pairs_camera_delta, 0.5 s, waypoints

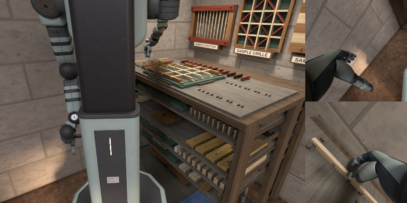R -34 -336 1412, -2 92 40, -56 -34 76, 20, tips 13 23 105, 20 56 106, 5 56 105, -8 33 55. L -443 251 1047, -6 89 46, 50 42 -76, 81, tips 13 10 103, 18 -89 104, 3 -89 105, -11 -90 102. Base. Camera 1150, 3 -92 -40

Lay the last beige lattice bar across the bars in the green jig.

R: position x=+1 y=+1 z=-1 grip=+1 thumb thumb_x=+0 thumb_y=-1 thumb_z=+0 index index_x=+0 index_y=+0 index_z=+0 middle middle_x=-1 middle_y=+1 middle_z=+0 ring ring_x=+0 ring_y=+0 ring_z=+0 | L: position x=+0 y=+0 z=+0 rotation rx=-0.1 ry=+0.0 rz=+0.1 | base forward=+0 left=+0 turn_left=+0.0
